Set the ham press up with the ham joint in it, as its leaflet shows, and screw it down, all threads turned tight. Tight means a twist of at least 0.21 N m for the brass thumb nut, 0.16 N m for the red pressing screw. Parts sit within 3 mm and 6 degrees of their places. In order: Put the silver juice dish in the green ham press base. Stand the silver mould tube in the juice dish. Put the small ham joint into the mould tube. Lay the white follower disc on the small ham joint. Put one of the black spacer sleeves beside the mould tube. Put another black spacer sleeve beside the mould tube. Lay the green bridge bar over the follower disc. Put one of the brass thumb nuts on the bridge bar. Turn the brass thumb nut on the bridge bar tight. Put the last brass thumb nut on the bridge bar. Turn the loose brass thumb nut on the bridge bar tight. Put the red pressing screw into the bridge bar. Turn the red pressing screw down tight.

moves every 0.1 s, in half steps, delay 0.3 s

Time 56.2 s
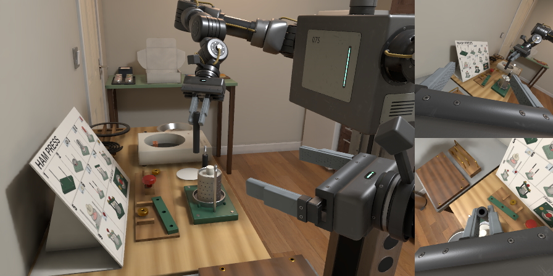C520 R497566454483574435403499524017e485499554 L523549351430507571571492570110e627559333

R515536487
R502526499
R501512502
hold
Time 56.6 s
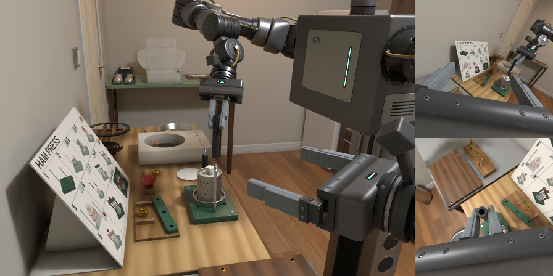C520 R506569447487574434402499519017e484500543 L523549351430507571571491570110e627559333

hold
hold
R498506501
R498512501502500499500
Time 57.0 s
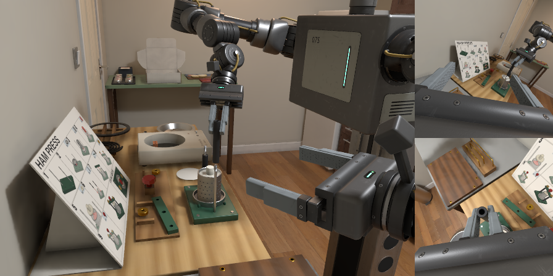C520 R506570447487574434402499519017e483501543 L523549351430507571571492570110e627559333

R500516503
R501518502
R501532502
R500550500
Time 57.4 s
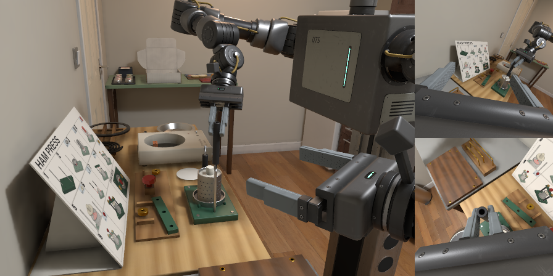C520 R506572447487575435402500519017e483503543 L523549351430507571571492570110e627559333

R500574500e492566497
R500588500
R498598501
R500598503
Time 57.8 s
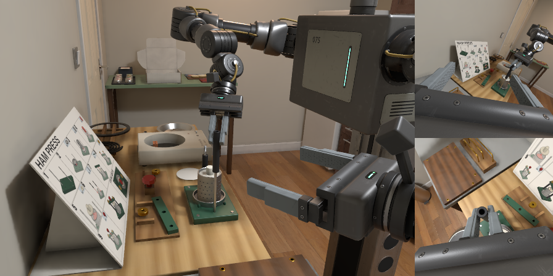C520 R506581447487575435402500519017e482511543 L523549351430507571571492570110e627559333

R500592503
R501580502
R501558502e508552506
R501538502
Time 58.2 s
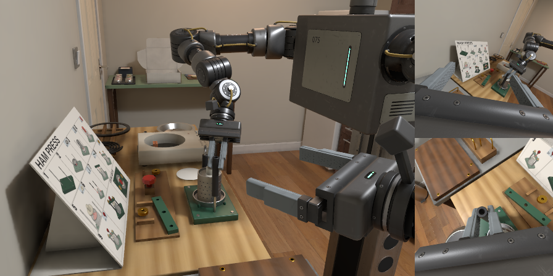C520 R506600447487575435402500519017e482530544 L523549351430507571571492570110e627559333

hold
R500506500
hold
hold
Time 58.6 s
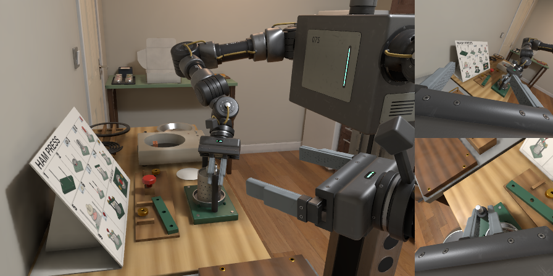C520 R506608447487575435402500519017e483537545 L523549351430507571571492570110e627559333

R500502500500500500513
hold
hold
hold
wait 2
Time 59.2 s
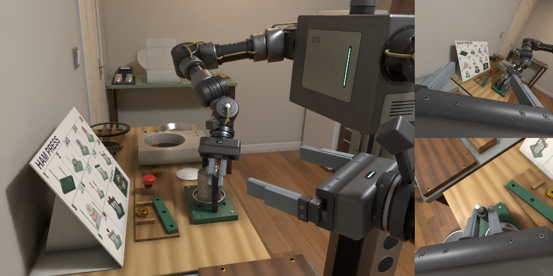C520 R506608447487574435402500519024e483538546 L523549351430507571571492570110e627559333

R501492507
R503480516
R504462531500498500500
R503444543500492500500
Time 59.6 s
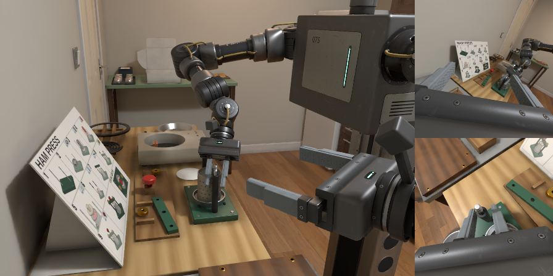C520 R506608447487575435402500519030e483538546 L523549351430507571571492570110e627559333

R490440543500484500500
R468450531500474500500
R439476516500468500507
R412500500500466500500
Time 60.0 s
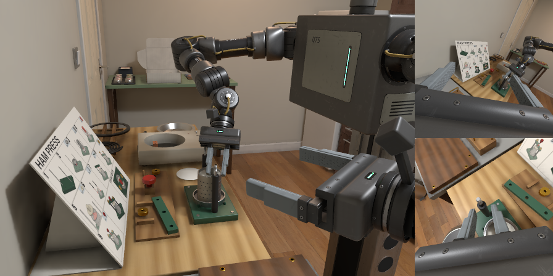C520 R507600453489574434401500516030e482532550 L523549351430506571571492570110e627559333

R400524495500464500511e502500511
R398540494500464500500
R405556501500462500503
R415566506499462498500
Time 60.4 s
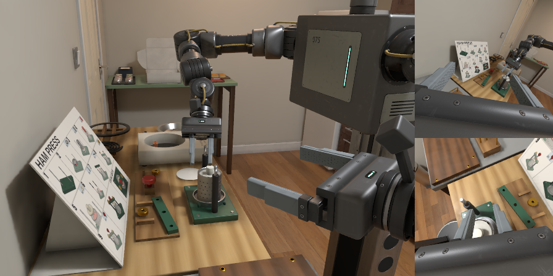C520 R492598455505575433400500493043e483527561 L523549351430507571571492570110e627559333

R423576509500466500500
R436578503500476500500
R457570493500486500500
R481552485500494500500
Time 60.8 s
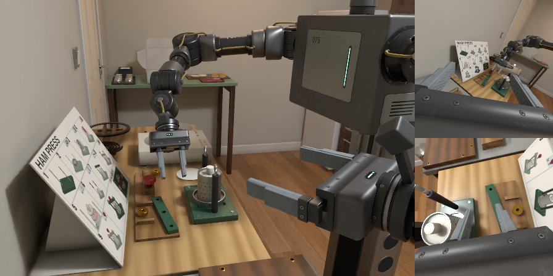C520 R477608455520574436404500471046e483530556 L523549351430507571571492570110e627559333

R497532484
R503514492
hold
hold
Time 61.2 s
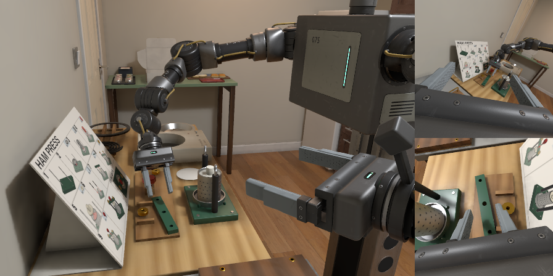C520 R469620453526574438408500462046e483537544 L523549351430507571571491570110e627559333

hold
R504512489
R507526478
R513536470
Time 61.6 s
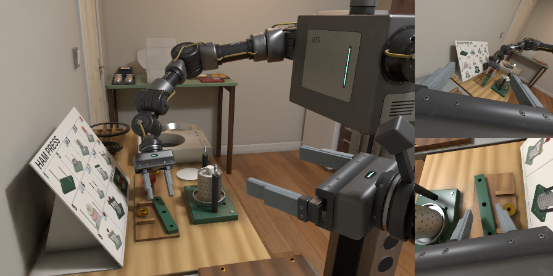C520 R470621453525574438407500462046e483538544 L523549351430507571571492570110e627559333

R512536468
R510530475
R507520483
R502510493
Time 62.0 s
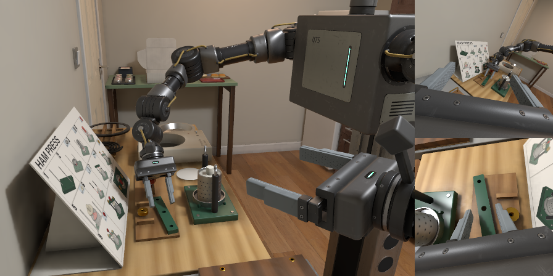C520 R472627448526574438407500462046e484542539 L523549351430507571571492570110e627559333

hold
R500500500
R500500500501500502473
hold
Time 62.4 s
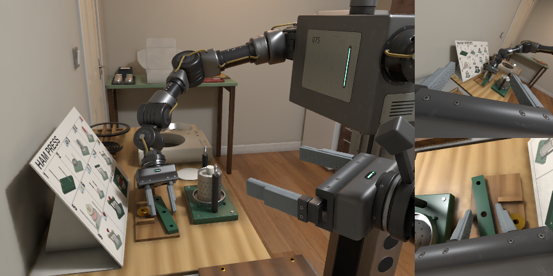C520 R472630446525574438407500462046e485544536 L523549351430507571571492570110e627559333

hold
hold
hold
hold
hold
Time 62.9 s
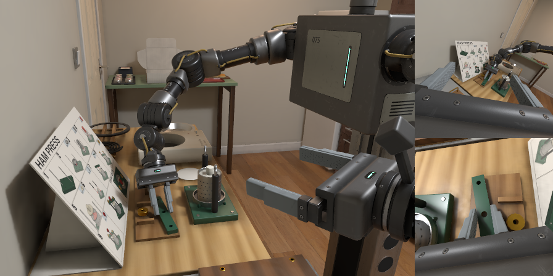C520 R472630446525575439407500462028e485544536 L523549351430507571571492570110e627559333

hold
R501484502
R504464502
R512436508
R527418516499502498500
R541408525499506498500
R555406532500510500500
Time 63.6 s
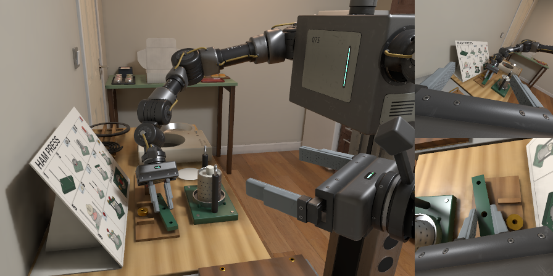C520 R473624447525575439407500462028e484540539 L523549351430507571571491570110e627559333

R560408535500512500500
R564408537500512500500e503444570
R564412537499512498500
R567414537502512499500
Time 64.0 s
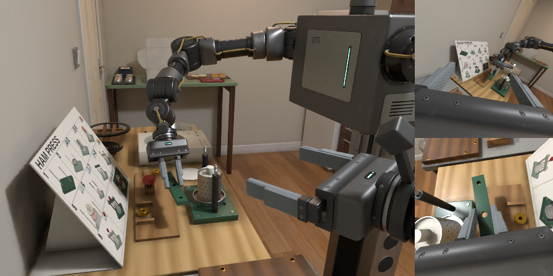C520 R481609451521575437406500467028e482533549 L523549351430507571571492570110e627559333

R567424537502512499500
R563434535500510500500
R553462530499506498500
R541488522499504498500
